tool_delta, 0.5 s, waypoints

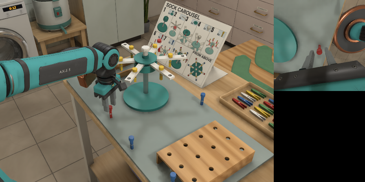R -126 728 864, 0 100 0, -51 0 -86, 35. Camera 807, -2 61 79, 100 3 0

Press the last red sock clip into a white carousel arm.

R500500504500500500465
